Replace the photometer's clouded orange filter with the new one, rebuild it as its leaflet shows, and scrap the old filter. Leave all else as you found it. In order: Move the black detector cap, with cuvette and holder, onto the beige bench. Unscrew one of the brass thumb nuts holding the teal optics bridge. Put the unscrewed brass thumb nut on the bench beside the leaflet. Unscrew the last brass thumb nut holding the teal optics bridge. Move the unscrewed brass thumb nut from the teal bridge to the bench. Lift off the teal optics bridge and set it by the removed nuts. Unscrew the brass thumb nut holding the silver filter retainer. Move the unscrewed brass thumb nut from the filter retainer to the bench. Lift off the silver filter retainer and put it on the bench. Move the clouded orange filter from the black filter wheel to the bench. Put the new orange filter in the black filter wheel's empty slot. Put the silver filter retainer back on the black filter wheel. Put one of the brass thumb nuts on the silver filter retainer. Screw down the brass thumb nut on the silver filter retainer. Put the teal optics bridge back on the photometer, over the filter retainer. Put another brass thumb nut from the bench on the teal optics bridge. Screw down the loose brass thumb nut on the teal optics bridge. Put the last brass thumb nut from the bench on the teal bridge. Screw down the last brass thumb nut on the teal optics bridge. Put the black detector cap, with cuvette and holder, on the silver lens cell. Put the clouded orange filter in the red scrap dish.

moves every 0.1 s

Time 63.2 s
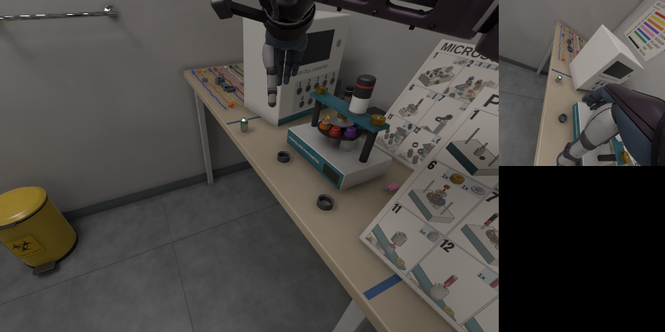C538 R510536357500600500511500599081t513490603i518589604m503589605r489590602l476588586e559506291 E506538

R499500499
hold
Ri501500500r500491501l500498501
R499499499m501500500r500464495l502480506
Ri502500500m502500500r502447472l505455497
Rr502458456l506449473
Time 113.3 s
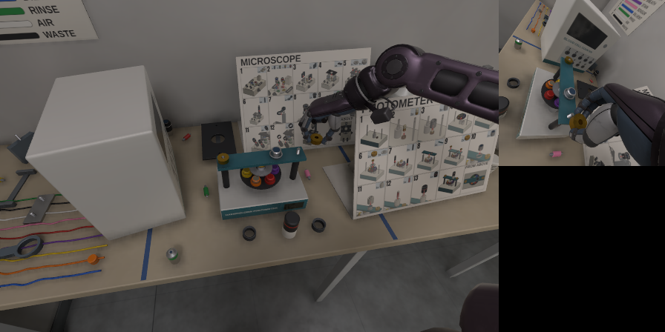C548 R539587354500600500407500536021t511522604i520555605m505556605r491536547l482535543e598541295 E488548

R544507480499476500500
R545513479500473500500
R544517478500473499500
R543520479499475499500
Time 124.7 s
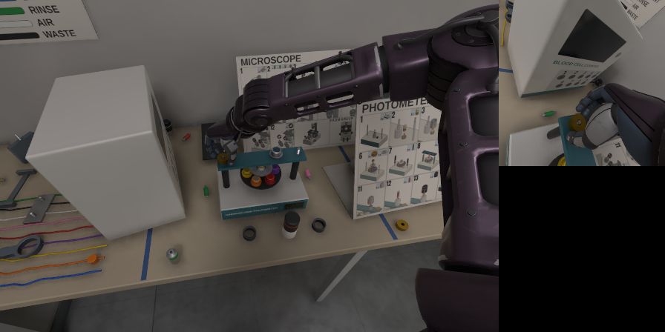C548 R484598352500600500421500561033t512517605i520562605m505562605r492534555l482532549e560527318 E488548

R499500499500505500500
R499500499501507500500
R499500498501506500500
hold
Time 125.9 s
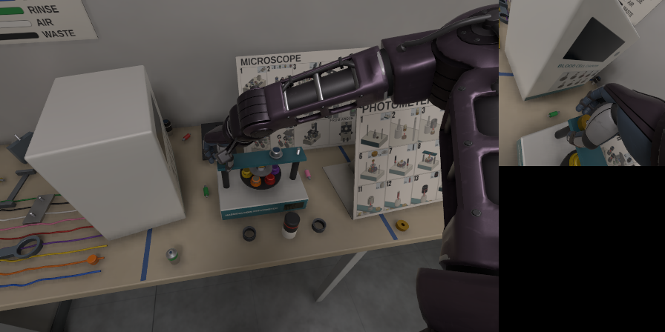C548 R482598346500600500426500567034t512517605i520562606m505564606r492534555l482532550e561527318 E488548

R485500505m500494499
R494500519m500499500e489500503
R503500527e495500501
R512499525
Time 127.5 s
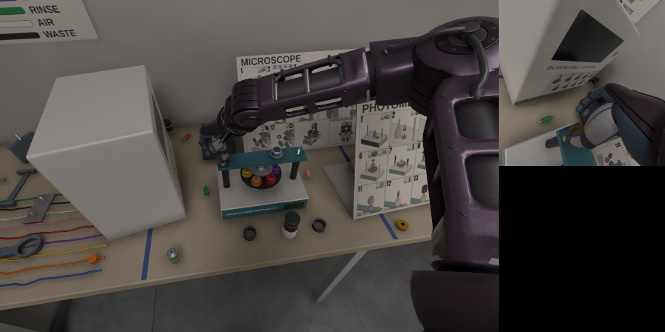C548 R481598355500600499426500567038t521511605i520561605m505562605r492534555l482532550e558530320 E488548

R519500521
R520500510t489510499
R514501495t493511498
R505499480t499503499
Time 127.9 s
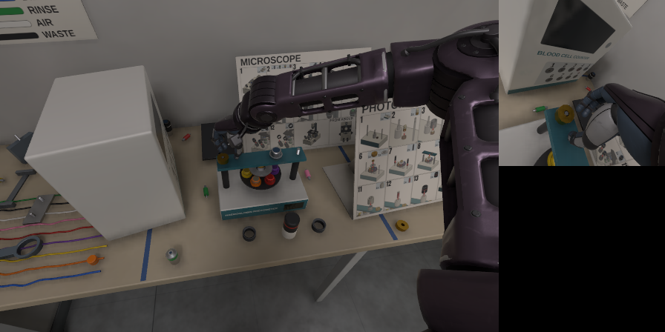C548 R488598356500600500426500567031t511518604i520562605m505562605r492534555l482532550e563531317 E488548

R496498471t501499500
R486499472
R481501478i500495500
R481501490i500496500e482498505
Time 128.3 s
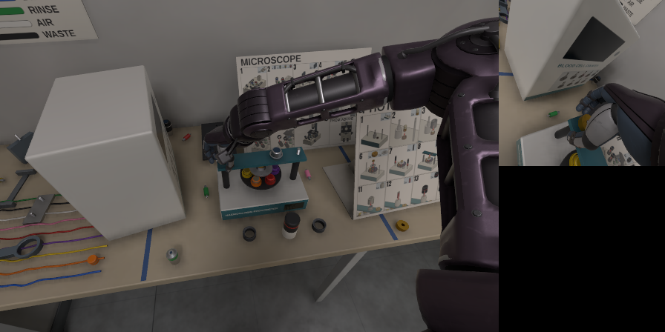C548 R482598346500600500426500567034t512517604i520562605m505564606r492534555l482532550e562530318 E488548

R485499505m500495499
R493499519m500499500
R503500526
R512500525
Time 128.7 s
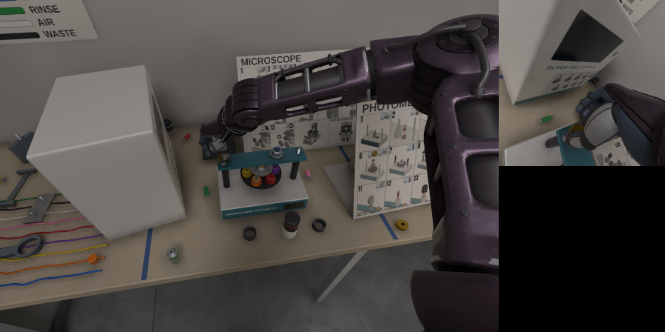C548 R481598355500600499426500567039t521510605i520561605m505562606r492534555l482532550e558530320 E488548

R519500521t494504500
R520501510t492510500
R514501495t494510499
R504499479t498503500e509494495
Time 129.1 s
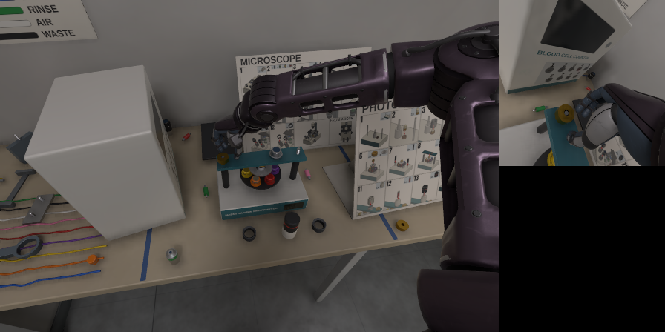C548 R488598356500600500426500567031t512518604i520561605m505562606r492534555l482532550e563531317 E488548

R495498470t499500500
R486499472t501499500
R481501478
R481500490
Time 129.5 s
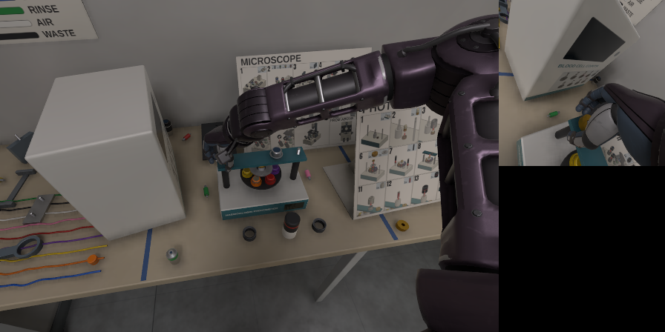C548 R483598347500600500426500567034t512517604i520562605m505566606r492534555l482532550e562529318 E488548

R485499505m500495499
R493500519m500499499
R503500527
R513500525m500501500e504501499
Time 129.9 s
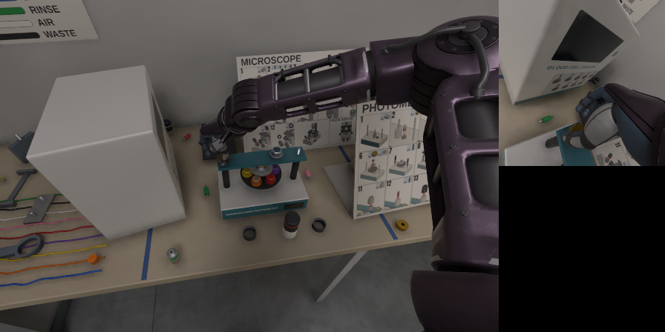C548 R481598355500600499426500567038t521511605i520561605m505562605r492534555l482532550e558530320 E488548

R519500521
R519500510t492509500
R514501495t494510499
R505499479t498503500
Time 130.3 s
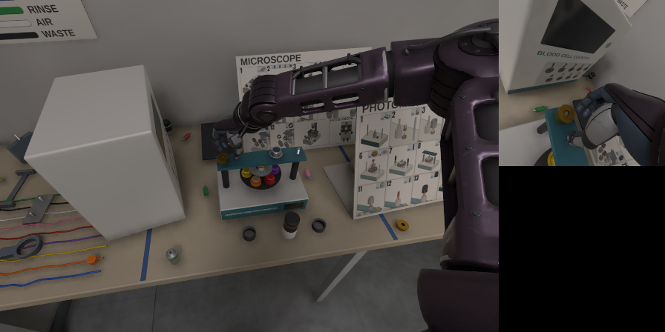C548 R488598355500600500426500567031t512518604i520561605m505562605r492534555l482532550e563530317 E488548

R496498473t499500500
R490499485
R488501499t501499500
R492500502
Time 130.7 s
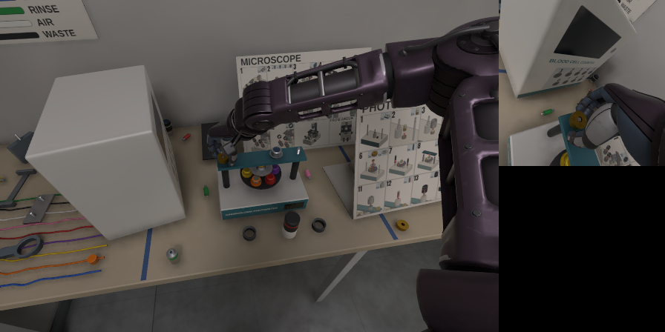C548 R484598352500600500426500567033t512517604i520562605m505563605r492534555l482532550e562530318 E488548

Rm500499500
R499499499
hold
R500500499
R504500495
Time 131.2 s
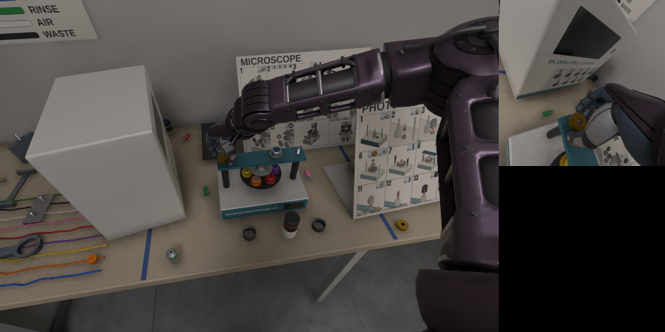C548 R484598352500600500426500567032t513517604i520561605m505562605r492534555l482532550e562530318 E488548

R506500490e507496496
R497499485
R486499482
R482499491m501494499
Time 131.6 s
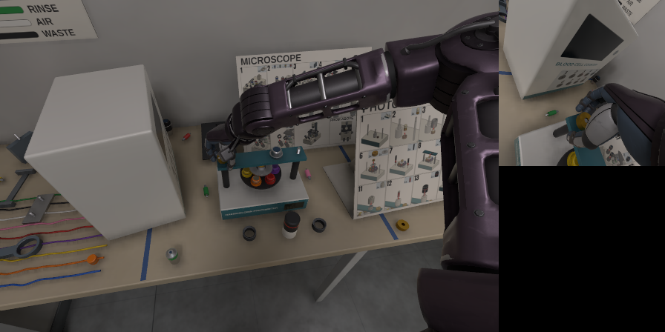C548 R483598347500600500426500567034t513517604i520562605m505566606r492534555l482532550e562529318 E488548

R485499505
R493500519m500499500
R503501527
R512500525m500501500
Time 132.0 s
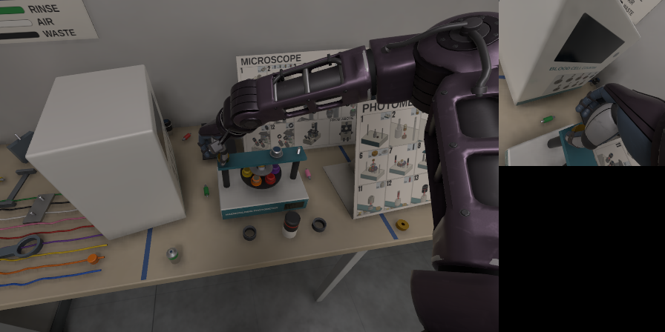C548 R480598352500600500426500567033t515516605i520561605m505561605r492534555l482532550e558530320 E488548

R519499521t494504500
R520500510t491509500e515498495
R514501496t492512499
R504499480t498503499
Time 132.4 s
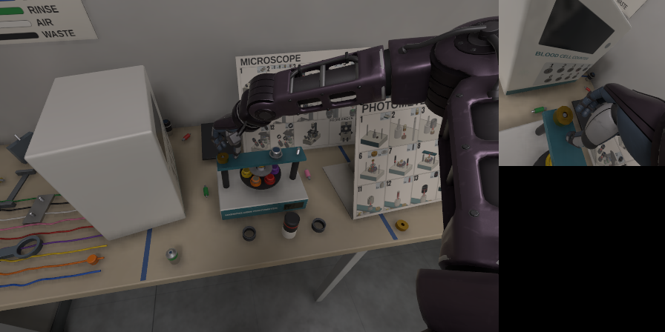C548 R487598357500600500426500567032t513517605i520561605m506562605r492534555l482532550e563530317 E488548

R495499470
R487499472t501498500
R481500478
R481500490m500494499
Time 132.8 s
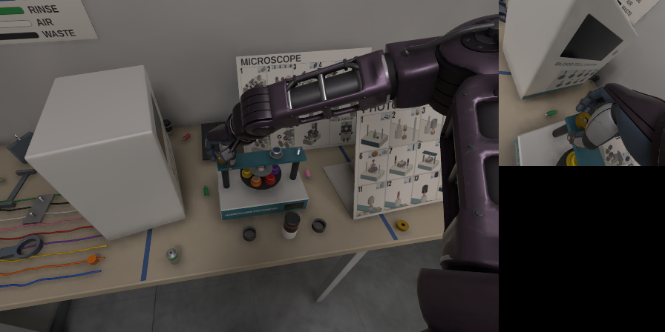C548 R483598347500600500426500567034t512517604i520562605m505566606r492534555l482532550e562529318 E488548

R485499505m500495499
R494500519m500499500
R503500526e496500501
R512499525
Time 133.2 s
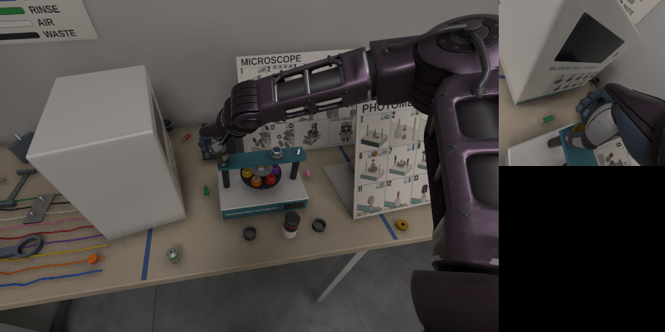C548 R480598353500600499426500567036t518513605i520561605m505561605r492534555l482532550e558529320 E488548

R518499521
R519500510t492510500
R514501495t494510499
R505499479t499503500
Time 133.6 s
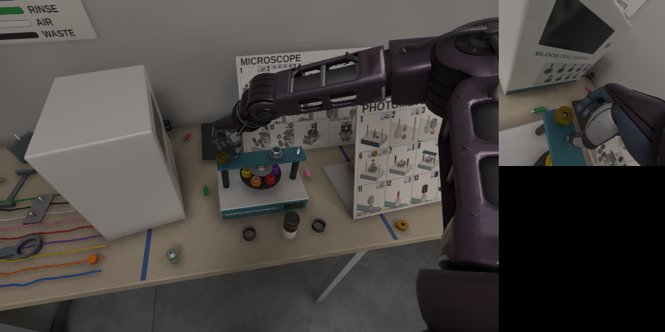C548 R487598357500600500426500567032t512517605i520561605m505562605r492534555l482532550e563530317 E488548

R495498471
R486499473t501499500
R481500478e488495503
R481500489
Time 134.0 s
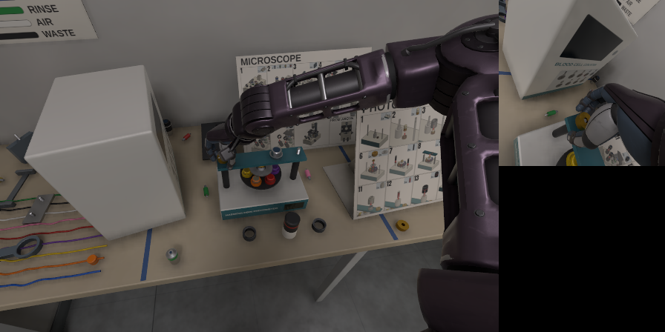C548 R484597348500600500426500567035t512517604i520563606m505567606r492534555l482532550e562529317 E488548

R485499505m500495499
R493500519m500499500
R503500527
R512500525
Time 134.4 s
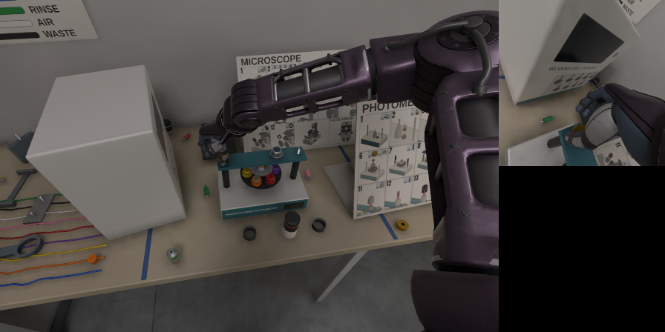C548 R480598352500600500426500567033t515516605i520561605m505561605r492534555l482532550e558529320 E488548

R519500521
R519500510t492510500
R514500495t494510499
R504499479t498503500e509494495
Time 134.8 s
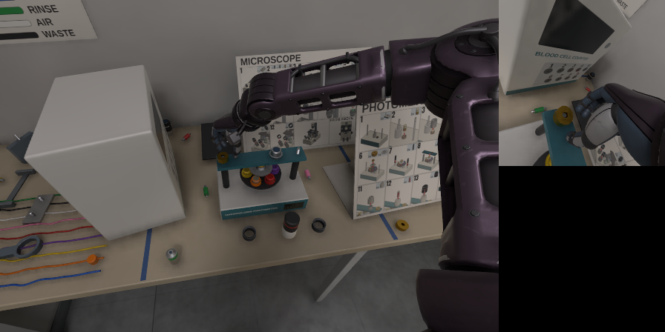C548 R487598357500600500426500567032t513517605i520561605m505562605r492534555l482532550e563530317 E488548

R495498470t499500500
R486499472t501499500
R481500478t501499500
R481500490m501495499
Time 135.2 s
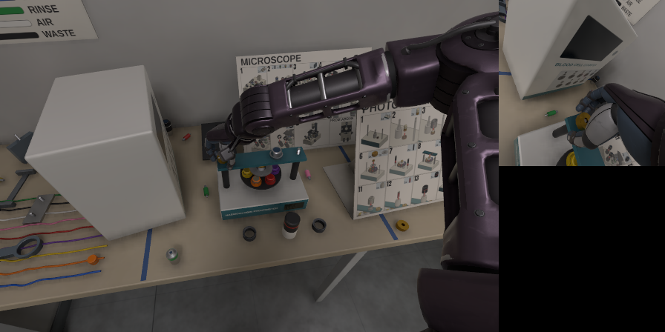C548 R484597348500600500426500567035t512517604i520563606m505567606r492534555l482532550e562529317 E488548

R485499505m500495499
R494500519m500499500
R503500527
R512500525e504501499
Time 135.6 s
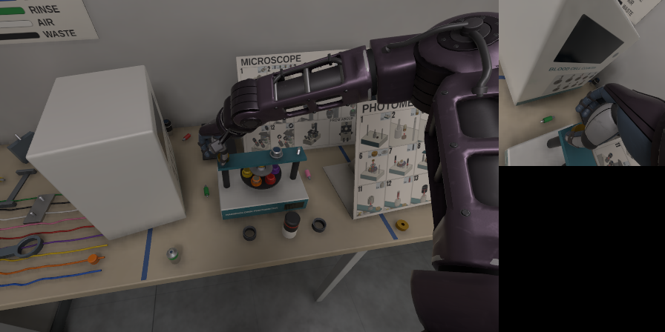C548 R480597352500600500426500567033t515516605i520561605m505561605r492534555l482532550e558530320 E488548

R519500521e510500497
R520500510t489510500
R514501495t492511499
R504499480t498503500
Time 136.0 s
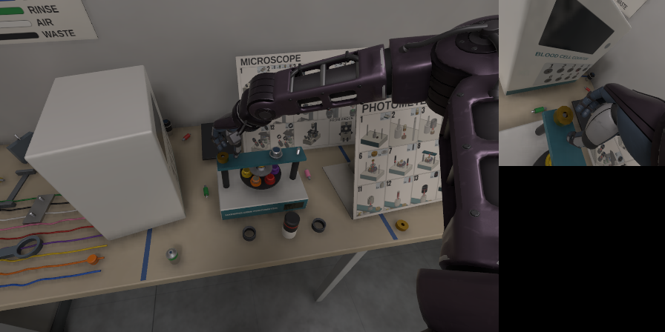C548 R487598358500600500426500567033t512516605i520561605m505561606r492534555l482532550e563529317 E488548

R496498473t501500500
R490499485
R488500499t501499500
R492500502
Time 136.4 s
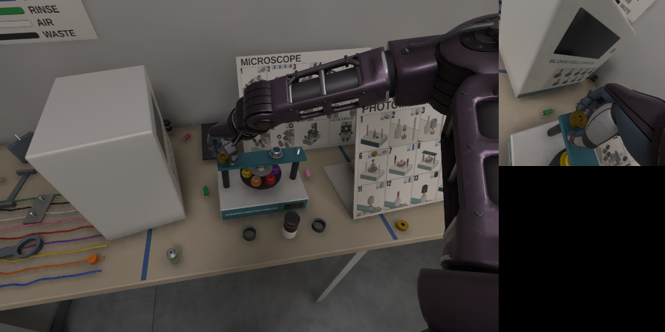C548 R484597352500600500426500567032t512517605i520562605m505562606r492534555l482532550e562529318 E488548

hold
hold
hold
R504499495
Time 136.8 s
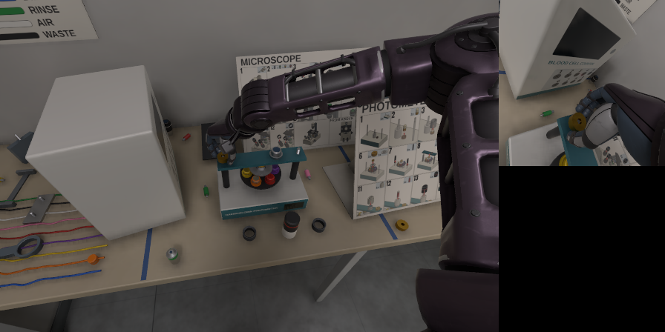C548 R484597352500600500426500567032t512517605i520561605m505562606r492534555l482532550e561529318 E488548

R507500490
R498500484
R487500482e490496502
R482500491
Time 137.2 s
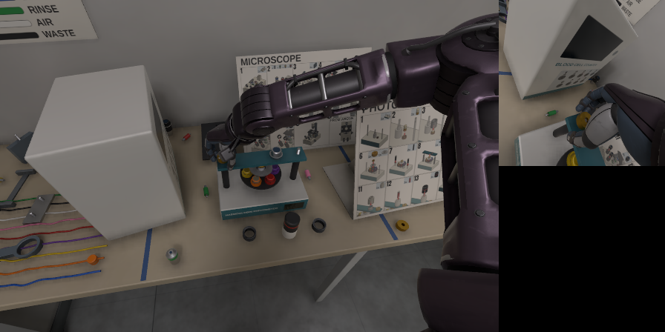C548 R483598347500600500426500567034t512517605i520562605m505566606r492534555l482532550e562528317 E488548

R484499505m500494498
R493499519m500499499
R503499527
R512500525
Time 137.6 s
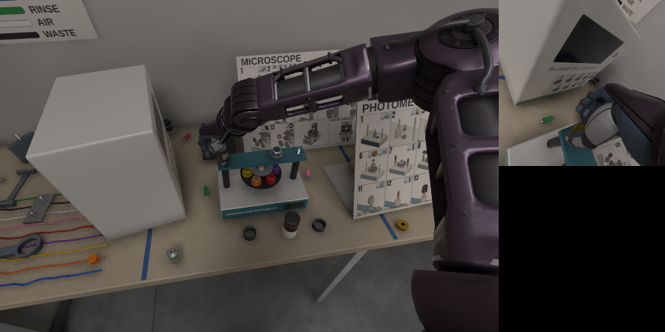C548 R480597353500600499426500567036t518513605i520561605m505561605r492534555l482532550e558529319 E488548

R519500521
R520500510t492510499
R514501495t494509499
R504499479t498502500e509494495
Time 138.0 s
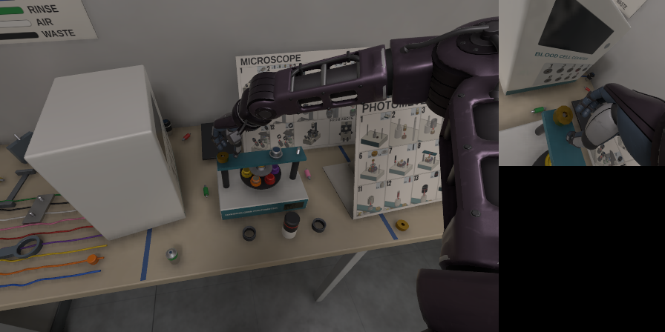C548 R487597357500600500426500567032t513517604i520561605m505562605r492534555l482532550e563530317 E488548

R495499470t499500500
R486499472t501499500
R481500478
R481500490
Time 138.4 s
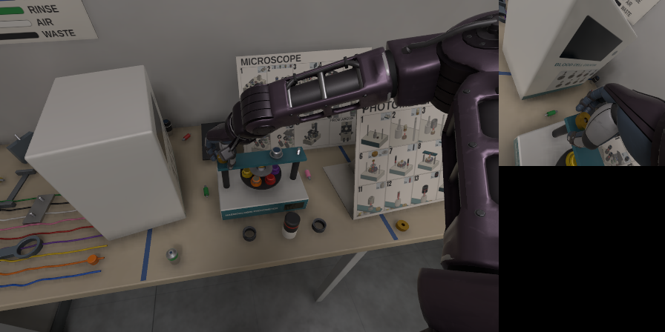C548 R483597347500600500426500567034t512517604i520562605m505566605r492534555l482532550e562528317 E488548

R485499505m500495500
R493500519m500499500
R503500526
R512500525e504501499
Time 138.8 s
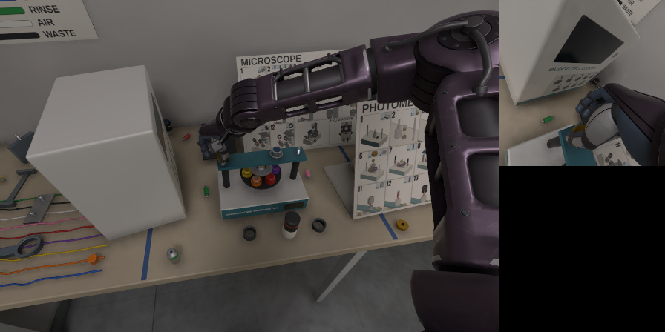C548 R480597353500600499426500567036t518513605i520561605m505562605r492534555l482532550e558529320 E488548

R519499521e510500497
R520500510t492510500
R514501495t494510499
R504499480t498503500
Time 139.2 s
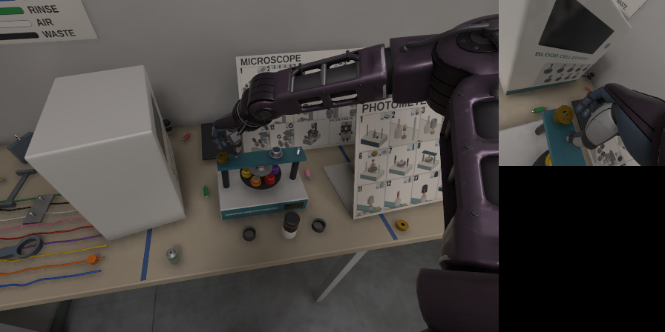C548 R487597358500600500426500567033t514516605i520561605m505562605r492534555l482532550e563529317 E488548

R495498471t499500500
R487499472t501499500
R482500478t501499500
R482500491m500494499
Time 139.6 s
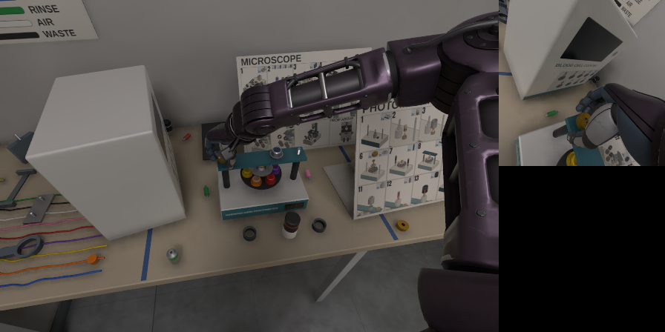C548 R483597347500600500426500567034t512517604i520562605m505565605r492534555l482532550e562528318 E488548

R485500506m500495500e483497504
R493500519m500499500
R502499527
R512499525m500501500
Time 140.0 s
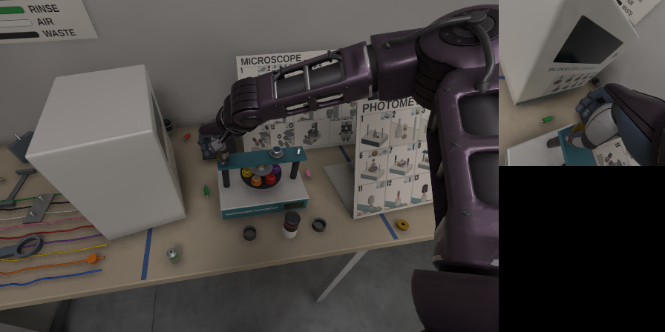C548 R480597352500600500426500567033t514515605i520561605m505561605r492534555l482532550e557528319 E488548

R519499521
R518501509t492512499
R513501493
R505499478t500502500
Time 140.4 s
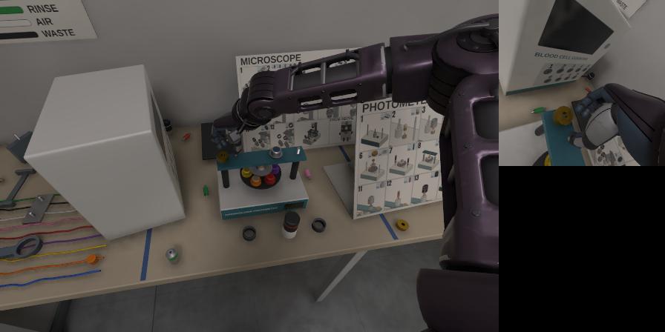C548 R487597358500600500426500567032t512517604i520561605m505562605r492534555l482532550e563529317 E488548

R496498472t501499500
R490499485e494495501
R489501500
R493500504
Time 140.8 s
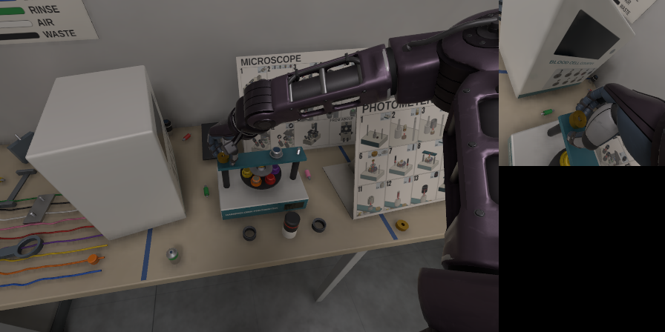C548 R485597352500600500426500567033t512517604i520562606m505562605r492534555l482532550e562528318 E488548

hold
R499499499
hold
Rt500505500i500495500m500495500
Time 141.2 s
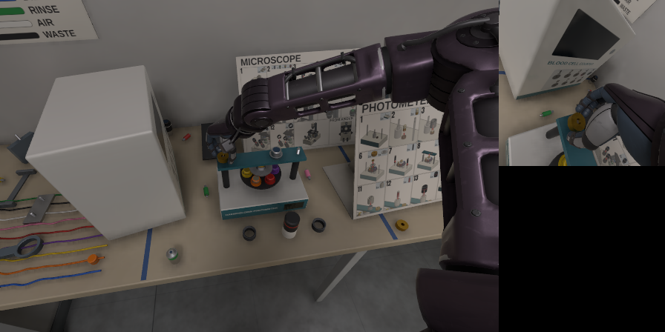C548 R484597352500600500426500567032t512517604i520561605m505562605r492534555l482532550e561528318 E488548

hold
R499500499i500494500m500495500
Rt500504500i500494500m500495500
Rt500499500i500499500m500495500
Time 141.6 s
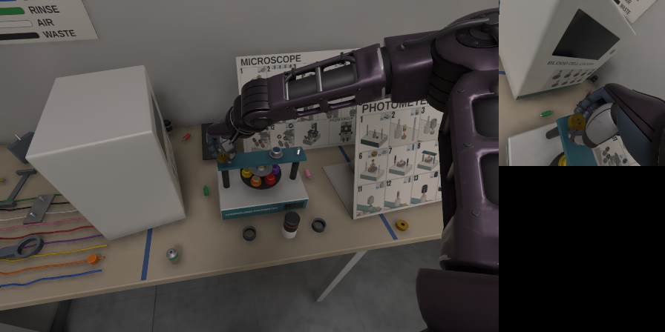C548 R484597352500600500426500567023t512520605i520556606m505556606r492534555l482532550e561528318 E488548

Rt501501500i500498500m500499500
R499500498500499500500t501507499i499496499m500498499r500500499l500501499
R499500498500492500500t501512497i499493498m500496498r500500497l501500498
R499500498500484499500l501500498
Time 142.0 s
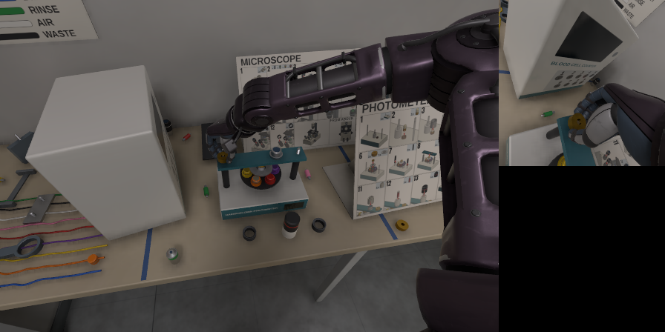C548 R484597352500600500423500563022t512521604i520555606m505555606r492534554l482533549e561528318 E488548

R499500499500475499500t502511497i499493498m500494498r500500498l501500498e508513501
R499499499500468500500t502512497r500500498l500500498e513534504
R500499499500463501500i499492498m500493498r500500498l500500498
R500500499500459500500t502514497r499500498l500500498
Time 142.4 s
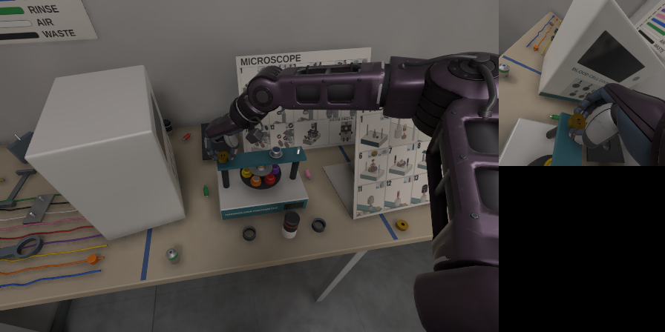C548 R484597352500600500401500517021t512521604i521555606m505555606r492534551l482533546e564539319 E488548

R499499498500468500500t502516496i498491497m500492497r499500498l500501498
R499499498500485501500r500500498
Rr500501498l500501498
Rr500501498
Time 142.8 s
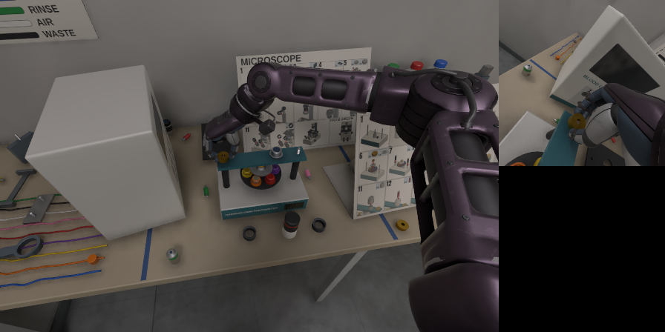C548 R484597352499600499400499495021t512521604i520554605m505555605r492534549l482534544e563545321 E488548

hold
R499499498
R499497498
R499496498
R499495498
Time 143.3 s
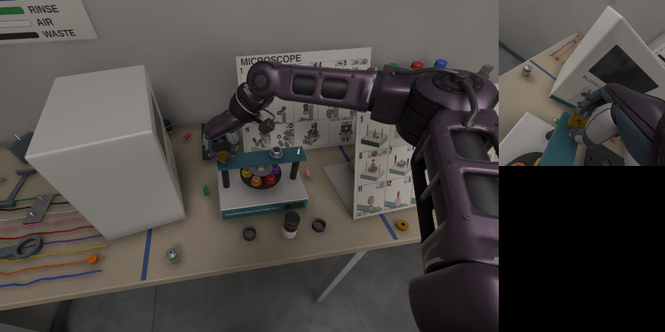C548 R484596352500600500400500495021t512521604i520554605m505555605r492535548l482534543e563545321 E488548

R499494499
R499493499
R499493498
R499494499
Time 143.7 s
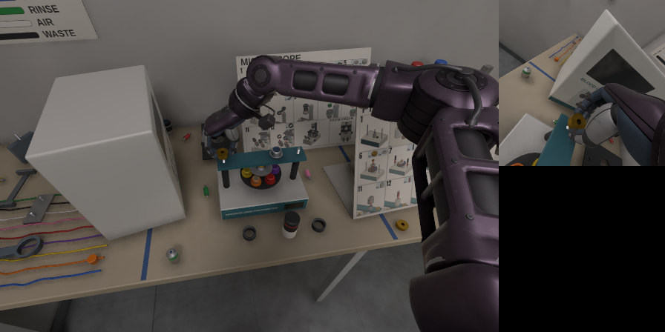C548 R484593352500600500400500495021t512521604i520554605m505554605r492535548l482534543e563544321 E488548

R499495499
hold
hold
R500498499
R505492497
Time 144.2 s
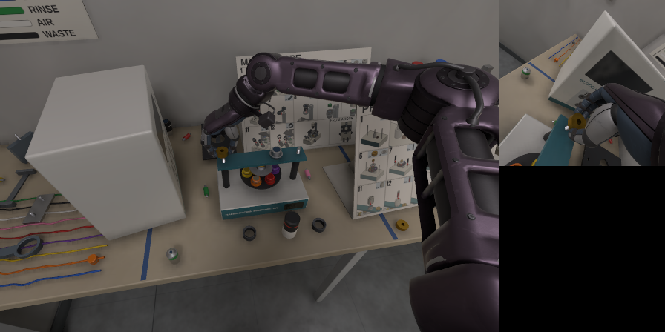C548 R484593352500600500400500495021t513521604i520554605m505554605r492535548l482534543e563543321 E488548

R512486494
R525489489501502500500
R538496485500503500500
R546503483500503499500e542501477
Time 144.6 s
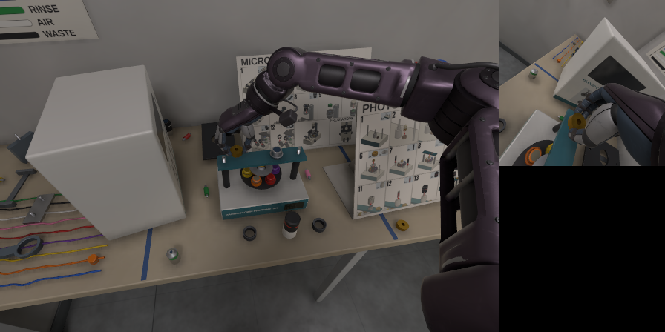C548 R495589348500600500400500498021t513521604i520554605m505554605r492535548l482534543e574542316 E488548

R548508482500503499500e544503472
R548512481500504500500e541507470
R549515480499505500500
R549517481499505499500
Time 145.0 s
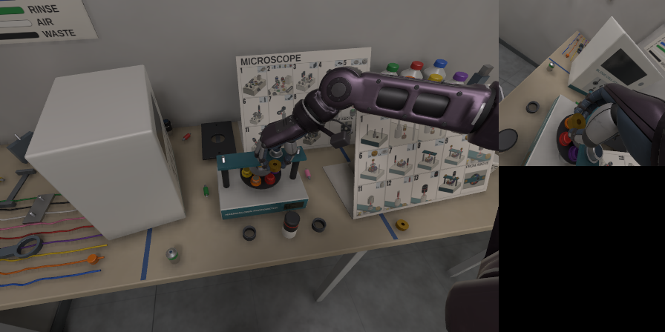C548 R516594340500600501400500504021t513521604i520554605m505554605r492535548l482534543e592544302 E488548

R547519482500504499500t501516496i499492498r500501499l500501499
R546521482500504499500
R545523482499505500500
R544525483499505500500
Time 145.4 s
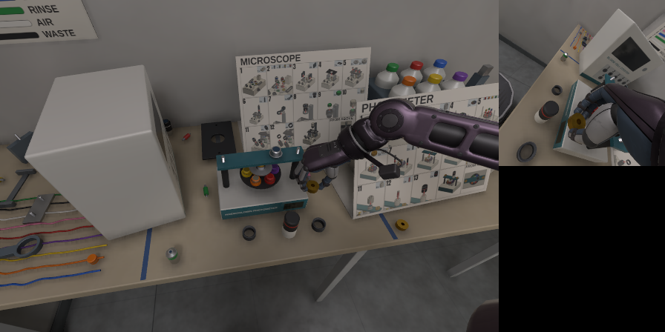C548 R534601334500600501401500510021t512521604i520555606m506555605r492535547l482535542e605550285 E488548

R543527484500504499500t500513496i499493498m499494497r500501500
R541530484500504499500t500515496i499492498m499493497
R539533485500504499500t501516496
R534535487t501511497i499494498m500495498
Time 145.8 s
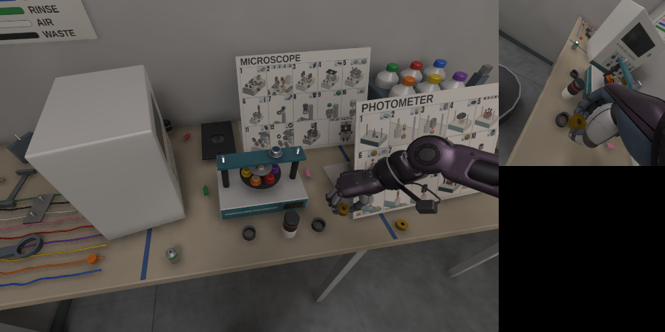C548 R554616326500600501402500517020t511522604i521554606m505555605r492536547l482535542e611553271 E488548

R529537489500502499500t502512497m500494498
R519535493
R510530496t502514497i499493499
R504523498t501515496i499492498m500493497
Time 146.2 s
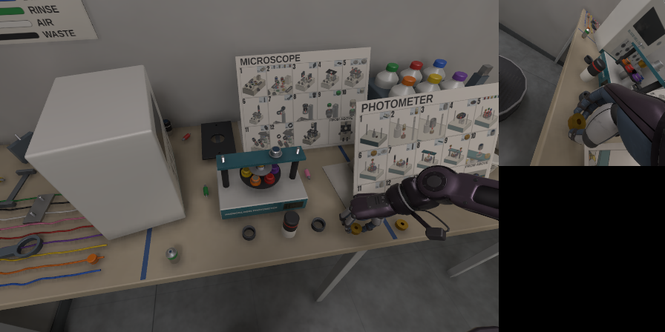C548 R563631323500600501402500519021t512521604i521555606m505555605r492536547l482535542e611554269 E488548

R501516499t501516496
R499507500
R499502500i498492498
Rt502516496
